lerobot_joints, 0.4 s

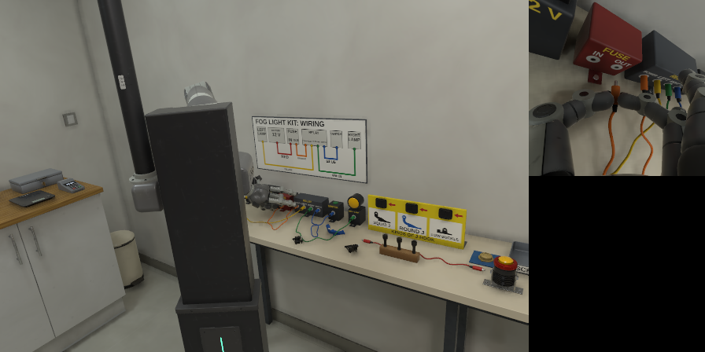R joints -16 78 -12 96 95 -45 52, 627 -154 43, 34 -71 -62, -48 -70 53, 4, tips 0 -16 159, 30 92 177, 0 11 161, -30 98 176. Torso joints 983. Base. Camera -985 -242 733, 95 9 -31, 6 -99 -10
{"j1.pos": -16.3, "j2.pos": 77.8, "j3.pos": -12.5, "j4.pos": 96.0, "j5.pos": 95.1, "j6.pos": -44.6, "j7.pos": 52.1, "grip.pos": 3, "thumb_x.pos": 0.0, "thumb_y.pos": -16.3, "thumb_z.pos": 158.6, "index_x.pos": 30.3, "index_y.pos": 91.7, "index_z.pos": 177.4, "middle_x.pos": 0.0, "middle_y.pos": 11.1, "middle_z.pos": 160.8, "ring_x.pos": -30.3, "ring_y.pos": 97.7, "ring_z.pos": 175.7, "t1.pos": 982.5, "forward.pos": 0.0, "left.pos": 0.0, "turn_left.pos": 0.0}

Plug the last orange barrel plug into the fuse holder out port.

{"j1.pos": -16.2, "j2.pos": 78.5, "j3.pos": -13.0, "j4.pos": 94.9, "j5.pos": 94.2, "j6.pos": -44.7, "j7.pos": 52.5, "grip.pos": 0, "thumb_x.pos": 0.0, "thumb_y.pos": -7.3, "thumb_z.pos": 152.8, "index_x.pos": 30.3, "index_y.pos": 93.3, "index_z.pos": 176.9, "middle_x.pos": 0.0, "middle_y.pos": -1.1, "middle_z.pos": 153.6, "ring_x.pos": -30.3, "ring_y.pos": 97.7, "ring_z.pos": 174.7, "t1.pos": 982.5, "forward.pos": 0.1, "left.pos": 0.0, "turn_left.pos": 0.0}
